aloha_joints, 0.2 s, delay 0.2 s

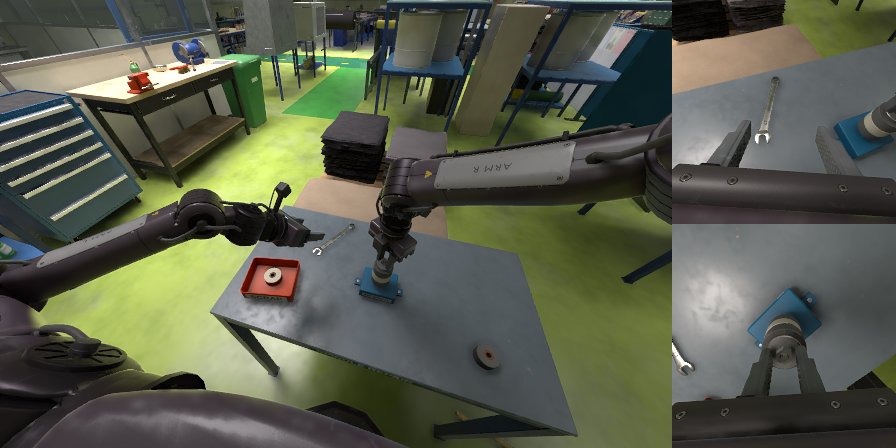R joints 120 0 -132 87 -49 31 -143, 507 -1 146, 1 0 -100, -63 -78 0, 25. L joints 23 75 -28 129 -44 -25 -86, 515 215 197, 68 -31 -66, -42 -91 0, 72. Torso joints 754. Base. Camera 133 25 646, 67 20 -72, 29 -96 0
[0.396, 1.315, -0.486, 2.248, -0.775, -0.428, -1.510, 0.65, 2.087, 0.001, -2.312, 1.521, -0.851, 0.541, -2.502, 0.23, 0.754, 0.000, 0.000, 0.000]

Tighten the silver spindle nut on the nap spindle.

[0.397, 1.314, -0.487, 2.247, -0.776, -0.429, -1.510, 0.65, 2.089, -0.001, -2.315, 1.521, -0.846, 0.544, -2.519, 0.00, 0.754, 0.000, 0.000, 0.000]
